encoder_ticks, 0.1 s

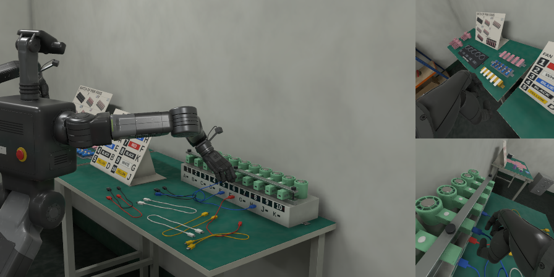R joints 100 51 -119 82 -119 88 -26, 539 -473 100, 32 -12 -94, -34 -94 0, 11, tips 17 28 106, 17 66 108, 6 43 73, -10 40 63, -22 39 58. L joints 128 76 -106 105 -104 85 -97, 474 427 320, 15 -26 -95, -65 -75 11, 14, tips 17 -27 107, 17 -67 108, 7 -44 74, -10 -40 66, -21 -39 59. Torso joints 294. Base. Camera -1198 -1433 776, 83 50 -25, 52 -85 1
3183,2624,688,2986,696,3045,1753,11,17,28,106,17,66,108,6,43,73,-10,40,63,-22,39,58,3506,2911,841,3244,859,3019,940,14,17,-27,107,17,-67,108,7,-44,74,-10,-40,66,-21,-39,59,294,0,0,2048

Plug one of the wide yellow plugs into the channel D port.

3205,2641,690,3019,696,3065,1749,11,17,29,106,17,65,108,6,44,74,-10,40,65,-21,39,60,3513,2935,846,3266,858,3030,935,14,18,-26,107,17,-67,108,7,-44,74,-10,-41,66,-21,-39,60,294,0,0,2048
